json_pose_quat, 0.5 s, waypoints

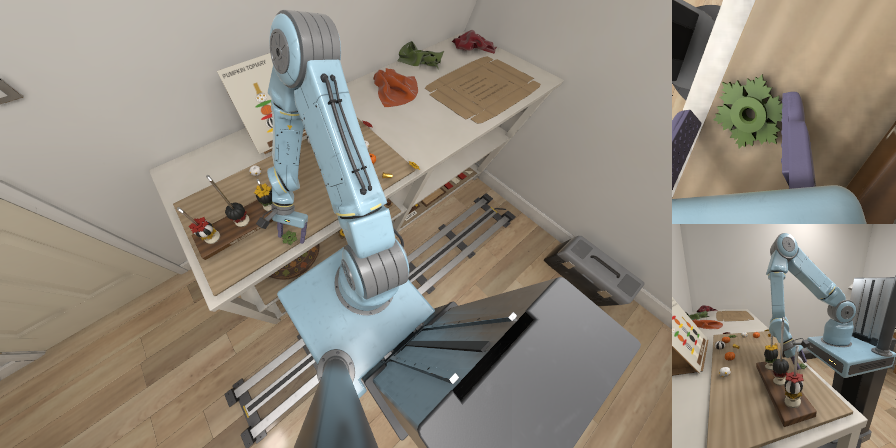R 351 109 28, -33 43 -84, 78 62 1, 66. Camera -8 147 703, 37 -27 -89, -58 -81 0
{"arm": {"position": [0.351, 0.109, 0.028], "rotation": [0.254, -0.417, -0.863, -0.126], "gripper": 0.066}}

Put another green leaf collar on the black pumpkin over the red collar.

{"arm": {"gripper": 0.042}}
